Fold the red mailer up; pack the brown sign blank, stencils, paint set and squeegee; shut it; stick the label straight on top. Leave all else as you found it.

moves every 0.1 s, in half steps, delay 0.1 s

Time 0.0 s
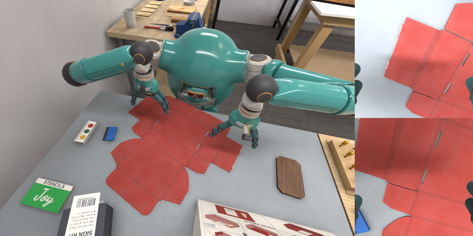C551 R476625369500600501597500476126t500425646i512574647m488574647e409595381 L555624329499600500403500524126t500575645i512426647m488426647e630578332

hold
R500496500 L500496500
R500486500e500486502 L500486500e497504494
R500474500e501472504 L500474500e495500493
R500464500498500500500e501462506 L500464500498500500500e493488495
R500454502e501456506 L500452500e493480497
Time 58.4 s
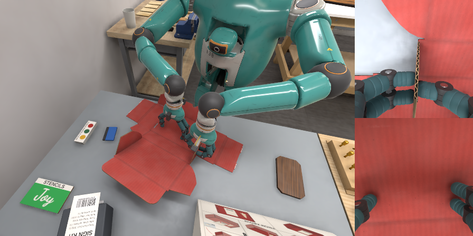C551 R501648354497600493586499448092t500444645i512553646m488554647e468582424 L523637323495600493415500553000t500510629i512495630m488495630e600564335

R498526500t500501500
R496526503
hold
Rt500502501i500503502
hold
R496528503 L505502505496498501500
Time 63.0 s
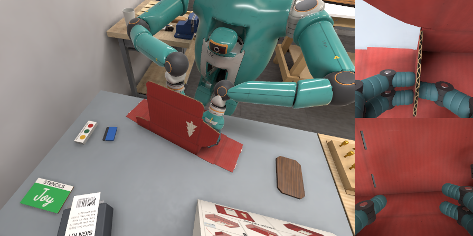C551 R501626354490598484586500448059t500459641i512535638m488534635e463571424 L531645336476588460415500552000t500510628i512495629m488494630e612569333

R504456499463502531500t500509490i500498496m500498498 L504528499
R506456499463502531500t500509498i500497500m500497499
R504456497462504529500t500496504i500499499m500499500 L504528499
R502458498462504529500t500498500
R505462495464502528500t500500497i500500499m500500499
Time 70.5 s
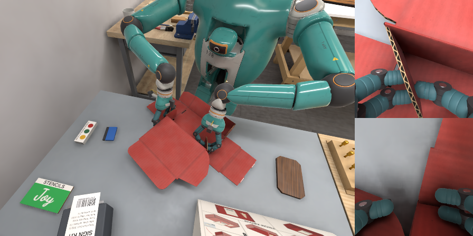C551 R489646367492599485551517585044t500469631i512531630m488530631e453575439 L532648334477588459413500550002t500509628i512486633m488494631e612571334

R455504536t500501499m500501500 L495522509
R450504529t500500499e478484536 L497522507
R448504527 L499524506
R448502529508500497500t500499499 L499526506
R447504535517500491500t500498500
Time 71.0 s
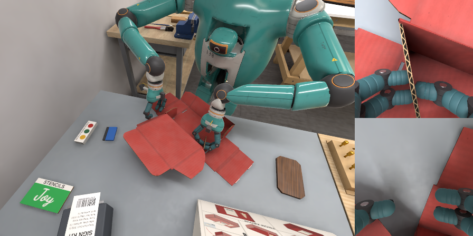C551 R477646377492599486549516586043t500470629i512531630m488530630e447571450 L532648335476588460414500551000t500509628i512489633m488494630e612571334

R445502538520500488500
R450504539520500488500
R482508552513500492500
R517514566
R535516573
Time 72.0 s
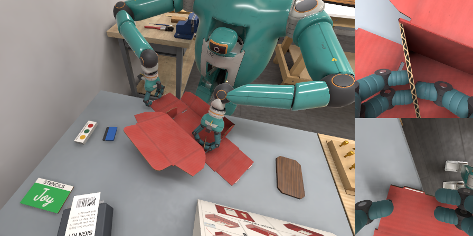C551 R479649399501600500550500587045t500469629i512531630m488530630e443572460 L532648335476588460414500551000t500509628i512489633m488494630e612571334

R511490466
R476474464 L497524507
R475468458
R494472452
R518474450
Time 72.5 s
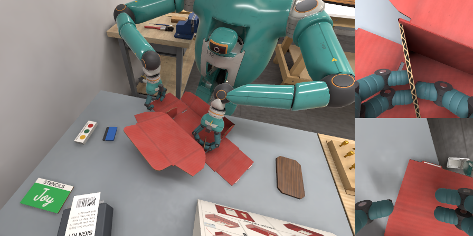C551 R480645391501600500550500587045t500469629i512531630m488530630e445571454 L532648335477588460414500550000t500509628i512489633m488494630e612571334

R533476454
R550484457e523494445
R559496464
R560510474
R555520487
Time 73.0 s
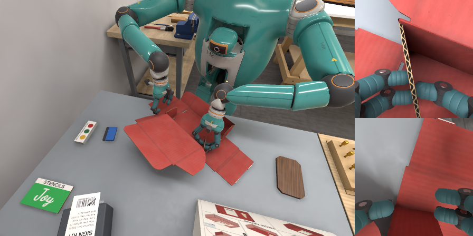C551 R492640378500600500550500586044t500469629i512531630m488530630e452571439 L532648335477588460414500550000t500509628i512489633m488494630e612571334

R544526497
R535528502
R531524503t500500501
R520514497
R483492495t500501502
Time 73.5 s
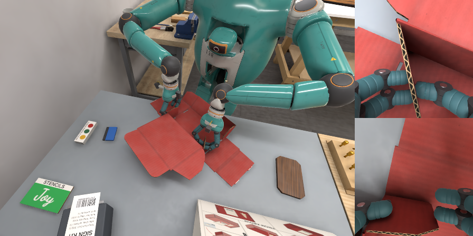C551 R498644379500600499553501585046t500468628i512531630m488530630e454573437 L531648335477588459414500550000t500509628i512489633m488494630e612571334

R449472496
R446474495
L499522506
R494500501
hold
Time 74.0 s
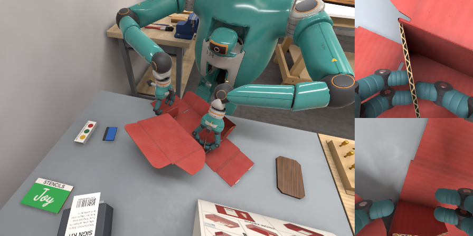C551 R491639378501600500550500586044t500469630i512531630m488530630e451570440 L532648335477588460414500550000t500509628i512489632m488494630e612571334

R498502498
R492504503t500499500
R473506519
R453508532 L497524507
R447508535t500500499
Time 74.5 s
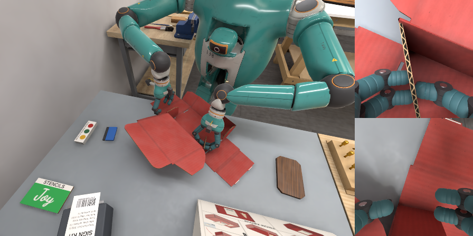C551 R487640381500600500550500587045t500468630i512531630m488530630e448569445 L532648335476588460414500551000t500509628i512489632m488494630e612571334

R453508532
R473504519
hold
hold
hold
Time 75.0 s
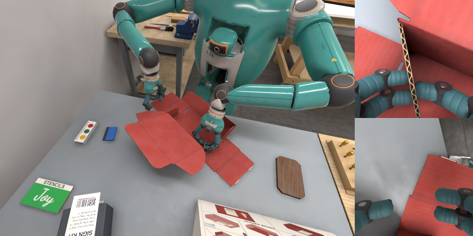C551 R479640387501600500550500587045t500469629i512531630m488530630e445569452 L532648335476588460414500550000t500509628i512489632m488494630e612571334

hold
hold
R497504496
hold
hold
R507480503500508500500t500503500i500499500m500499500
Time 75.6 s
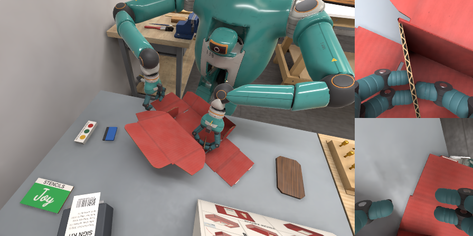C551 R479641387500600500550500587045t500469629i512531630m488530630e445569451 L532648335476588460414500550000t500509628i512489632m488494630e612571334

R515458508498522500500t500505500i500495500m500495500
R515456508494538503500
R513466504494552503500i500495500
R512472502492558501500t500503499i500498499
R514472500492558499500t500501500i500499500e498488502
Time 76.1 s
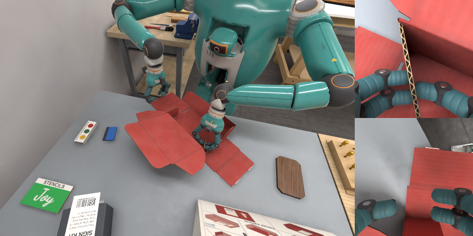C551 R483632388498600497572503570036t500473629i512527630m488526630e444565453 L532648335476588460414500550000t500509628i512489632m488494630e612571334

R518476497492560499500t500502499i500497499m500497499e501490496
R521480490490560500500t500499501i500500501m500500501e504498487
R524490486489558498500
R525496480489558496500i500501501m500501501
R525500478489560496500
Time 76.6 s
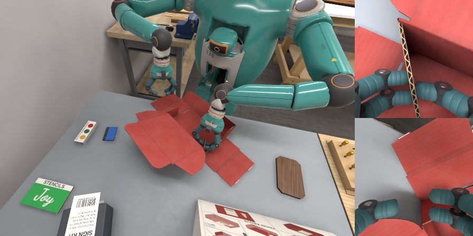C551 R488626387494599489598508520034t500474629i512525630m488525631e445565451 L532648335476588460414500550000t500509628i512489632m488494630e612572334

R524506476489560496500
R522508476489558494500
R520510476487558494500
R521514478487558494500
R521516478487558492500
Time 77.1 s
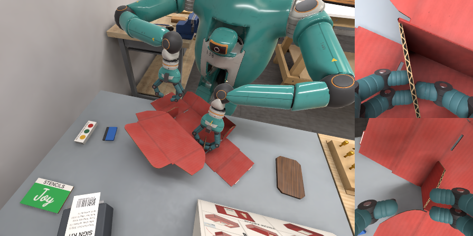C551 R496627380490598482591502459035t500473630i512525631m488525631e450572443 L532648335477588460414500550000t500509628i512489632m488494630e612571334

R519520479484558490500
R515528483487554492500
R512546486491534495500
R508562488495514497500
R503560493
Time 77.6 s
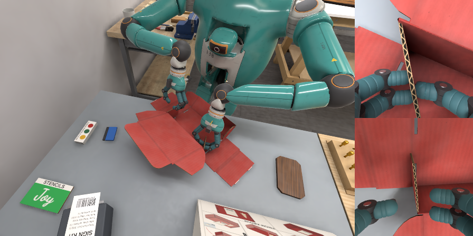C551 R500634375487596477566491425035t500473630i512525631m488525631e454580440 L532648335476588460414500550000t500509628i512489632m488494630e612571334

R500546498t500505500i500496500m500496500
R498526500500500500500t500506500i500495500m500495500
Ri500495500m500495500
R500502498t500503500i500495500m500495500
Rt500502500i500495500m500495500
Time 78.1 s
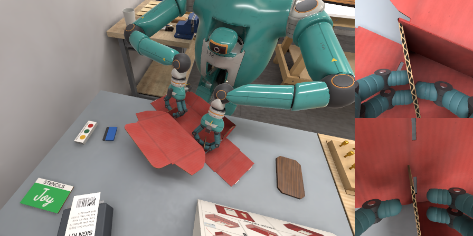C551 R501644375487596476564490424025t500479630i512521631m488520631e456585441 L532648335476588460414500550000t500509628i512489632m488494630e612571334

Rt500502500i500495500m500495500
Rt500503500i500495500m500495500
Rt500504500i500495500m500495500
R498502498t500504500i500495500m500495500
Rt500504500i500495500m500495500
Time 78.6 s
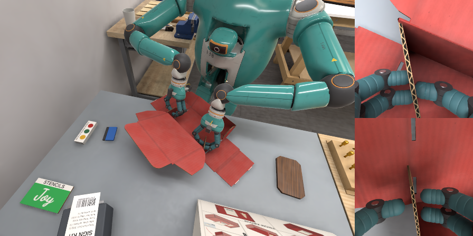C551 R501644375487596476564490424014t500482630i512514631m488513631e456585441 L532648335476588460414500550000t500509628i512489632m488494630e612571334

Rt500504499i500495500m500495500
Rt500504499i500495500m500495500
Rt500504500i500495500m500499500
Rt500504500i500495500
Rt500504500i500499500
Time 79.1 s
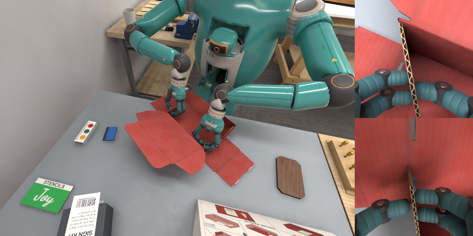C551 R501644375487596476564490424004t500488630i512508631m488509631e456585441 L532648335476588460414500550000t500509628i512489632m488494630e612571334

Rt500505499
Rt500502500
Rt500504497i500494497m500495497
Rt500508494i500489494m500490495
Rt500512491i500486492m500487493
Rm500489493
Rt500512491m500488493
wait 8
L501516506504502497500
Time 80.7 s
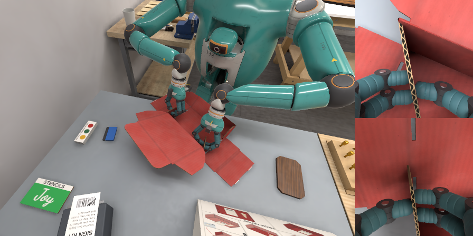C551 R501644375487596476565490424000t500492629i512506631m488508631e456585441 L532648335476588460414500551000t500509628i512489632m488494630e612571334

L501510508
L499510508
R498502498 L499508506502502500500
R487502492498492500500 L501508508
R473502486500486498500 L503508508
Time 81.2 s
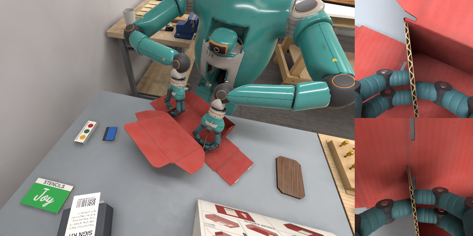C551 R500644375487596476565490425000t500491629i512506631m488507630e455585441 L532648335478589461413500550000t500509628i512491633m488494631e612571334

R467502483500484498500 L503510508502504500500
R467500483498482500500t500513491m500490494 L505508507
R467500485500482500500 L508508509
R469502485500482498500 L506508509
R469502485500482498500 L505508507502502500500
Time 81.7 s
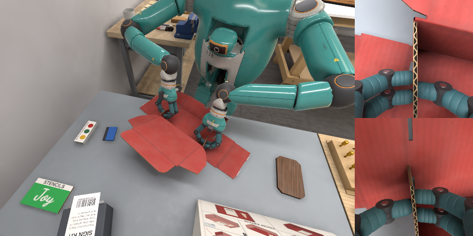C551 R491644370492596474578490438000t500491629i512506631m488507630e452581445 L534648336477589462414500551000t500509628i512493632m488494631e614571334

R469502487500482500500 L507508507i500512492m500513492
R471502485500482500500 L507508507502502498500
R473502486500484500500 L507508507
R483502493500490498500
L504508501500500500500
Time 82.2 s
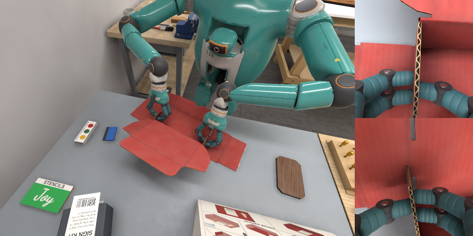C551 R484644366496596473586490450000t500491629i512506631m488508631e450579446 L534648338477590463415500553000t500509628i512494632m488494631e614571334

hold
R498502502500502500500 Li500510494
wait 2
L504514501
L504518501
L504522501
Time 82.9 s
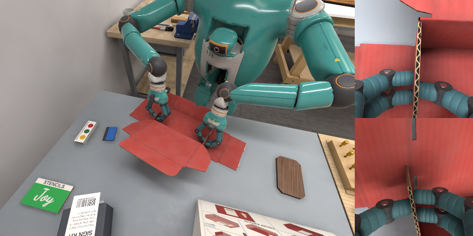C551 R484644366496596473587490451000t500491629i512505631m488508631e450579446 L534648338476590463415500553000t500509628i512494632m488494631e614571334

L504524501
Li500512492
L506524501
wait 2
Rt500507496i500494497m500494497 Lm500512494
R498502498t500500501i500499500m500499500 L504524501
Rt500498500i500501500m500501500
Rt500497500i500503500m500503500
Rt500496499i500504499m500504499
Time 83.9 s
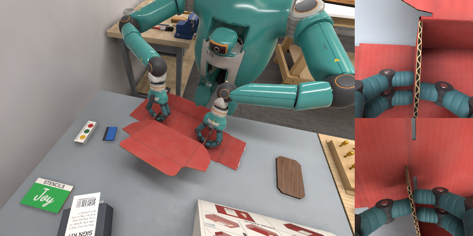C551 R484644366496596473586490451000t500490630i512506631m488509631e450579446 L534649338476589462415499553000t500509627i512494631m488494630e614571334

Rt500492499i500510499m500508499
R500500498t500485500i500517499m500516499
Rt500482501i500520500m500517500
Ri500516500m500514500
hold
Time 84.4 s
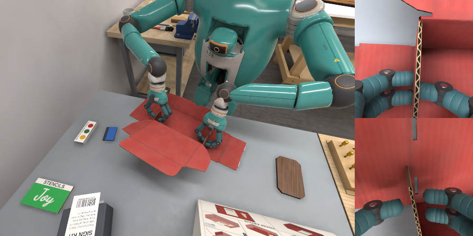C551 R484644367496596473586490450034t500474630i512524631m488525631e450579447 L534649338476590462415499553000t500509627i512494631m488494630e614571334

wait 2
Rt500500499
hold
R499500496
hold
R500482498
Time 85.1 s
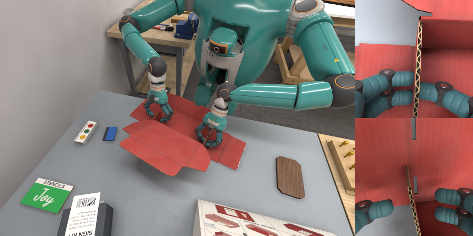C551 R484644366496596473586490450045t500469629i512531630m488530631e450579446 L534649338476590462415499553000t500509627i512494631m488494630e614571334

R500450500e491468497
R500430510502494502500e486454502
R498428525505486503500e482452515
R494446537507472507500
R491478544510456509500
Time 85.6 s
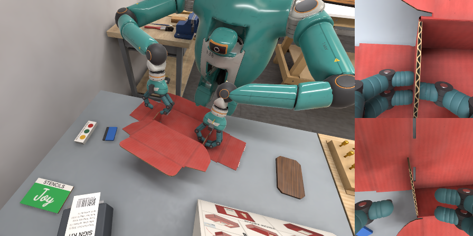C551 R484629370496597474590492457045t500469629i512531630m488530631e446568449 L534649338476589462415499553000t500509627i512494631m488494630e614571334

R489504546512448510500
R488512547514444510500
R487516545514444510500
R489518544512444508500
R489516544512444508500
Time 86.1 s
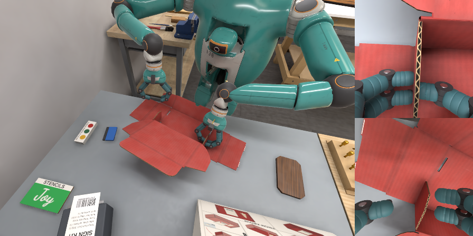C551 R481629382497598482600503501045t500469629i512531630m488530631e444565455 L534649338476590462415499553000t500509627i512494631m488494630e614571334

R488516547513444506500
R489518544513444504500
R491522544511444504500
R492526540511442504500
R496534535511442502500
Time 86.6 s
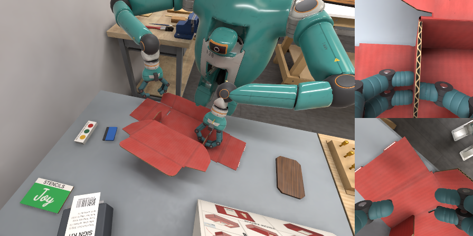C551 R478635397499600493582505558045t500469629i512531630m488530631e441563464 L534649338476589462415499553000t500509627i512494631m488494630e614571334

R499540531510448500500
R504544526510454500500
R507546517506466501500
R506544513502484500500
R514532502
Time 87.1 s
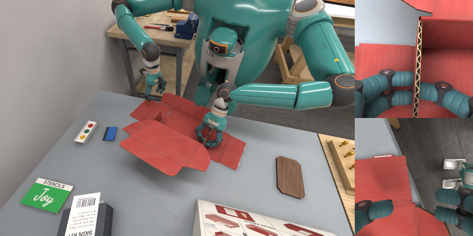C551 R479646405500600500551500586045t500469629i512531630m488530631e441568466 L534649338476590462415499553000t500509627i512494631m488494630e614571334

R532518485e507512468
R544508472e512512453
R546504470
R523494468
R486480466
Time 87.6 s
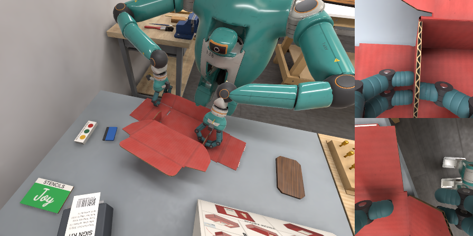C551 R488649401500600500551500586045t500469629i512531630m488530631e444571458 L534649338476590462415499553000t500509627i512494631m488494630e614571334

R473470458
R484470454
R508472450
R528474449m500498500
R545480452
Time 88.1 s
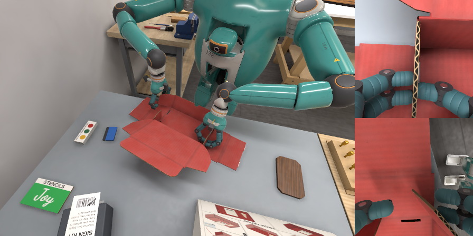C551 R487642388500600500551500586045t500469629i512531630m488532631e447568447 L534649338476589462415499553000t500509627i512494631m488494630e614571334

R558490460
R564502469
R563514479t500499501
R551524491
R537528502
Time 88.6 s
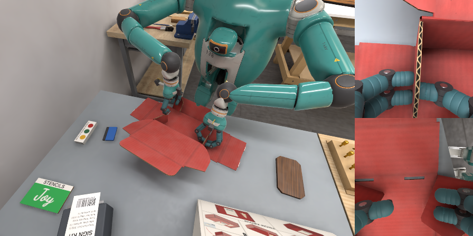C551 R502641380500600500551500586044t500469629i512531630m488530631e454572435 L534649338476590463415499553000t500509627i512494631m488493630e614571334

R523522504
R508510501
R480492499
R440472502
R423468511m500501499
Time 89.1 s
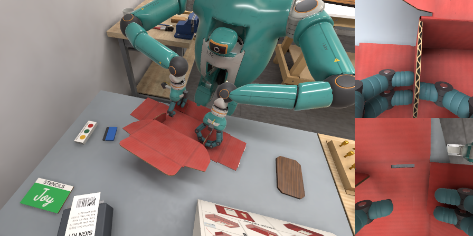C551 R503643381500600500551500586045t500468630i512531630m488530631e453571437 L534649338476590462415499553000t500509627i512494631m488494630e614571334

R433488525m500501500
R443504536
R447508537502500500500 L506524501
R460504527
R482504513
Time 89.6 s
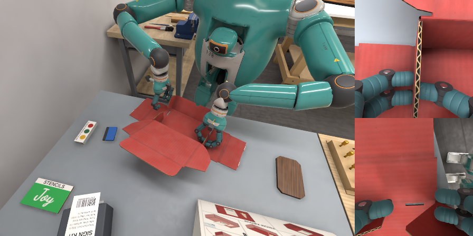C551 R486641389500600500551500586045t500469630i512531630m488530631e446568451 L534649338476589462415499553000t500509627i512494631m488494630e614572334

R496502501
hold
hold
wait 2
R502500498
hold
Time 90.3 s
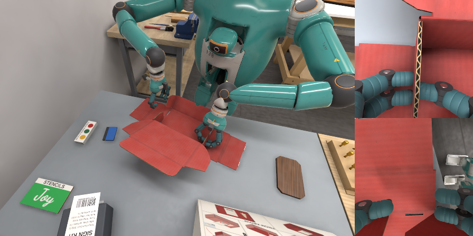C551 R485641390500600500551499586045t500469630i512531630m488530631e445568451 L534649338476589462415499553000t500509627i512494631m488494630e614572334

hold
hold
R500468498 Lt500491496i500510494m500511495
R502436498500502500500e494460501 Lt500492497i500509495m500510496
R514426500498516498500e494456501 Lt500493498i500508496m500509497
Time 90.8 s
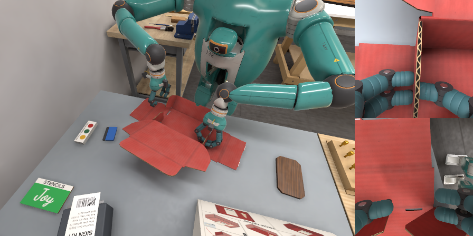C551 R485633390500600500551500586045t500469630i512531630m488530631e445563451 L534649338476590462415499553000t500509627i512494630m488494630e614572334

R529434503496532499500 Lt500494498m500508497
R546460507493544497500 Lt500494499i500507497m500507498
R558484509491552495500 Lt500494499
R565502511493556495500 L504522501t500495499i500506497
R565508511493556493500
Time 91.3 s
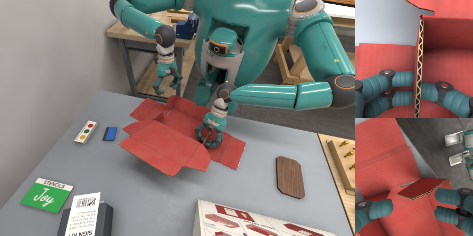C551 R498624392501600493582503557045t500469630i512531630m488530631e445561449 L534649338476590462415500553000t500510627i512494630m488494629e614572334

R567510511492556491500 Lm500506499
R567510511492556491500 Li500505498
R566510509492556491500
R564514508492556489500 L504522501502500498500
R563520502492556487500 L504520501509498494500
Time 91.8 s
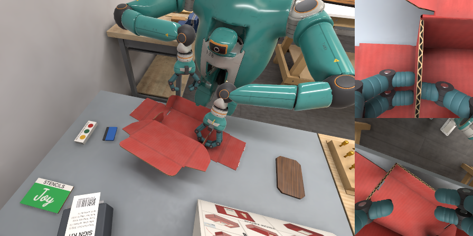C551 R517626395503599484600498507045t500469630i512531630m488530631e450569441 L534649338476590463415500553000t500510627i512495630m488494629e614572334

R562526494492554487500 L504520501516498489500
R557530488492554487500 L504518501520498487500
R556536483494554487500 L504516501520498487500
R557542476494546487500 L504514501518498487500
R556546472494534489500 L502512502518498489500
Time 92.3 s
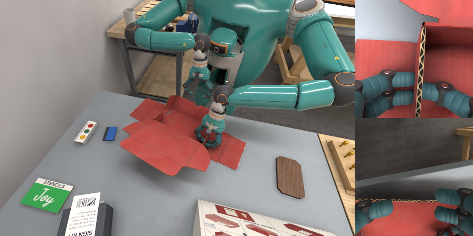C551 R532634392504597476592487463045t500469630i512531630m488530631e459581434 L535650338486596476414500552000t500510628i512495629m488495630e612570333

R548550472497518494500 L502512502520498488500
R540550471 L502510502518498489500
R528544475 L502510502513500492500
R517532479
R497510470
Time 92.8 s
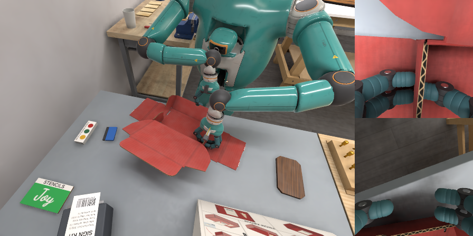C551 R543646385504596474586483452045t500469630i512531630m488530631e470592428 L535650339494599489414500551000t500510628i512495629m488494631e610569334

R481488461
R478478465 Li500504499m500506496
R484480474
R488484480
R489486482
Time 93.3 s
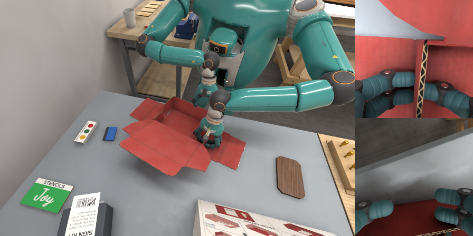C551 R539643376505596474586483453045t500469630i512531630m488530631e470589426 L535650339494599489414500551000t500510628i512495629m488495631e610569334

R491488483
R491492483
hold
R497500496
hold
